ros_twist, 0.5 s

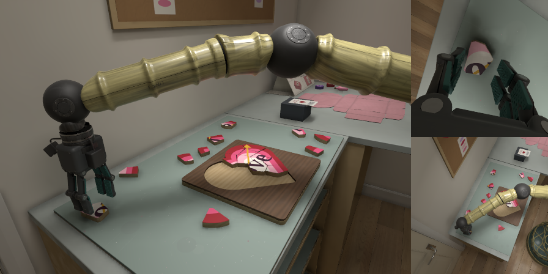R 895 261 60, -1 -1 -100, 8 -100 1, 56. Camera 409 547 417, 47 -78 -40, -86 -50 -4

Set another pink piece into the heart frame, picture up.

twist: {linear: {x: 0.005, y: 0.004, z: -0.010}, angular: {x: 0.00, y: 0.00, z: -0.01}}
gripper: {position: 0.056}
